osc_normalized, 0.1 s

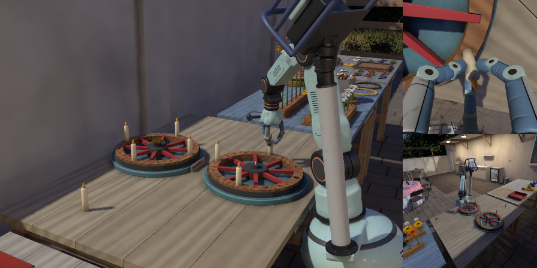R 278 -283 112, 1 -13 -99, 0 -99 13, 17, tips 0 -14 147, 15 10 147, -15 9 146. Base. Camera -270 1341 753, 45 -83 -34, -88 -48 1

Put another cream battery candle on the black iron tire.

[0.000, 0.000, 0.018, 0.000, 0.000, 0.000, 0.68, 0.000, -0.015, 0.001, 0.010, 0.008, 0.001, -0.015, 0.007, 0.001, 0.000, 0.000, 0.000]
